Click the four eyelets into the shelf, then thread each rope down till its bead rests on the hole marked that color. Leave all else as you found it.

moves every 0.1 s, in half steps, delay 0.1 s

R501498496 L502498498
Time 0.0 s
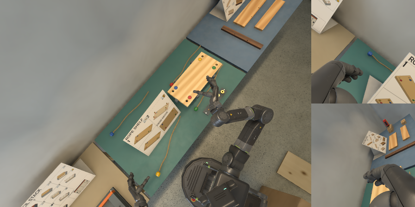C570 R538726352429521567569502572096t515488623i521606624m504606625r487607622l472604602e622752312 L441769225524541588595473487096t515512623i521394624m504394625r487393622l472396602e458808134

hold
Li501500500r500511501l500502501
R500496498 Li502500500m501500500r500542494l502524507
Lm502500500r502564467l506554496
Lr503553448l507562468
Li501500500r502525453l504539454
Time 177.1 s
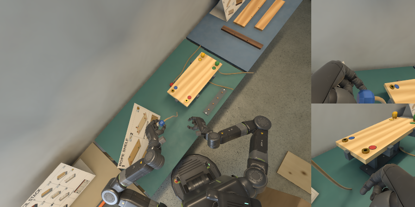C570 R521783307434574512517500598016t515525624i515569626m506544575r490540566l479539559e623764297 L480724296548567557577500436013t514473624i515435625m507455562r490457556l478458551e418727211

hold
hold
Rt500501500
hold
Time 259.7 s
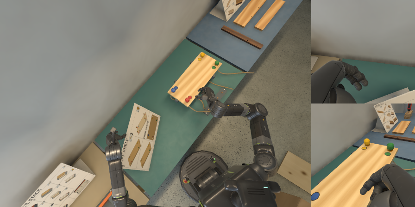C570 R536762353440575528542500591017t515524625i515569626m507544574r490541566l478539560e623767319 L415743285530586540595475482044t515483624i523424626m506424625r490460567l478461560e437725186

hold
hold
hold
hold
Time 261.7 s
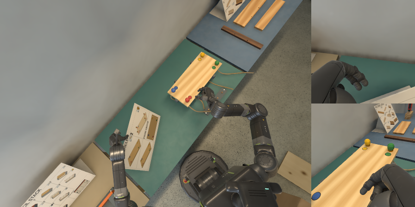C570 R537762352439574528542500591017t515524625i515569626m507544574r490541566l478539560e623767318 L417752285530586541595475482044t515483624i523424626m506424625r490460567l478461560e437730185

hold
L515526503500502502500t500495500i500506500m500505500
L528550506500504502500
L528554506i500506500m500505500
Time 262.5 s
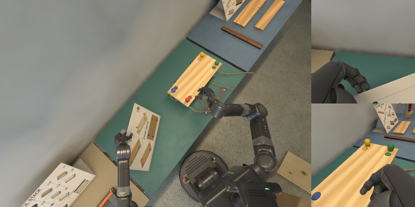C570 R537762352439574528542500591017t515524625i515569626m507544574r490541566l478539560e623767318 L421762286530587540595476480027t515476624i523434626m506432625r490460566l478461560e437734184

Lt500496500i500506500m500505500
Lt500495500i500506500m500505500
Lt500495500i500507500m500505500
Lt500495500i500507500m500505500
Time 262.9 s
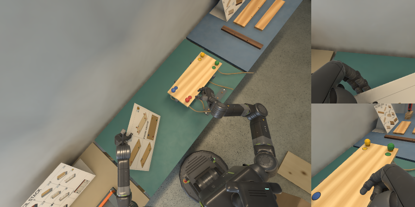C570 R537762352439574528542500591017t515524625i515569626m507544574r490541566l478539560e623767318 L422762286530587540595476480016t515471624i523441626m506438625r490460566l478461560e437734184

Lt500495500i500507499m500505500
Lt500495500i500505499m500505500
Lt500495500i500502499m500505500
Lt499495500m500505500
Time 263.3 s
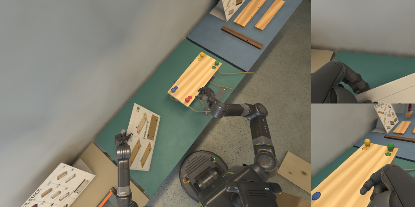C570 R537762352439574528542500591017t515524625i515569626m507544574r490541566l478539560e623767318 L421762286530587540595476480003t516464625i524447626m506445625r490460566l478461560e437734184

L508500498t499498500m500503500
L518492496t501488495i498508497m500505497r500500499l501500498
L529482494t503476489i496514494m499509493r500500497
L547470490t504467483i495519491m499514491l501500497e500484492
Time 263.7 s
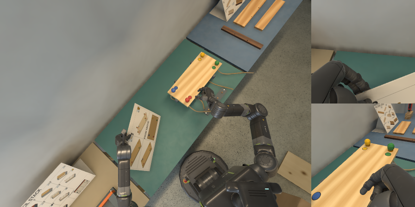C570 R537762352439574528542500591017t515524625i515569626m507544574r490541566l478539560e623767318 L423761285530587539595476480000t515462624i524447626m506449625r490460565l479461559e437734184

L561460487t503475489i496515494m499509495r500500497l501500497e498480492
L564454484i497516493m500510495r500500497e502480498
L558450485t504473487i497517493m500511494l501500498e502480502
L541436489t505469484i497517492m500513492r500500497l500500498e503474505
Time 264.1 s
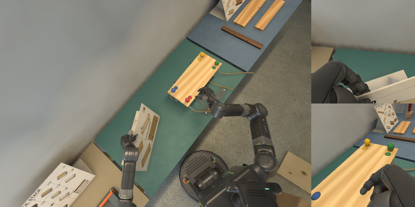C570 R537762352439574528542500591017t515524625i515569626m507544574r490541566l478539560e623767318 L435754283530587540595476480000t514461624i523449625m506449624r490460562l479461556e437731183

L523426495l500500498e505468515
L510420498t507468484r500499497l500500498e506468519
L506428499r500499497l500499498e507466515
L502450498e505480513
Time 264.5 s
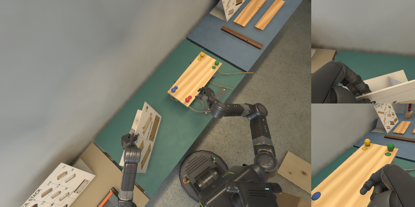C570 R537762352439574528542500591017t515524625i515569626m507544574r490541566l478539560e623767318 L439740282530587540595476480000t514461624i523450625m504449624r490460559l479461554e438725185

Le502494508
Lr500499499l500499499
hold
hold
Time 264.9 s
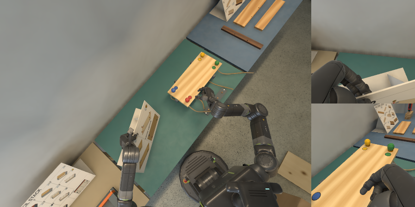C570 R537762352439574528542500591017t515524625i515569626m507544574r490541566l478539560e623767318 L439736282530587540595476480000t514462624i523450625m504449624r490459557l478459552e438722187

L512496508500506500500m501512493r499499499l500499499
L521496520502514500500
L531496532502522500500
L535496538500526500500
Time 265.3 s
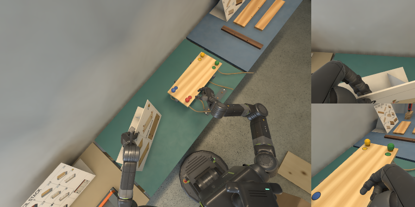C570 R537762352439574528542500591017t515524625i515569626m507544574r490541566l478539560e623767318 L441736285533586538593476474000t515462624i523450625m508449624r490458556l478458551e438722188

L539496539500528500500
L541496538500528500500
L542496536500528500500e509494531
L542500536502528500500
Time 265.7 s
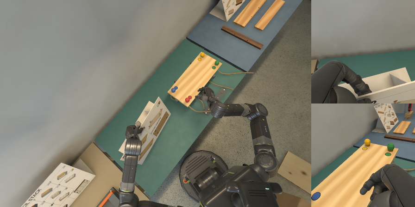C570 R537762352439574528542500591017t515524625i515569626m507544574r490541566l478539560e623767318 L449736293540587531587476456000t515462624i523450625m508449624r490458556l478458551e439723195

L536520533502522500500
L531544532500514500500
L523562532500506500500t506468483r500499500
L519564533
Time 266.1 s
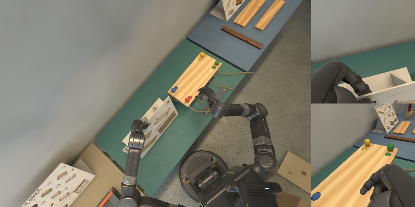C570 R537762352439574528542500591017t515524625i515569626m507544574r490541566l478539560e623767318 L456743300543587525580476445000t515462624i523450625m508449624r490458556l478458551e441724201

L513550530
L511532522
L506514511
hold
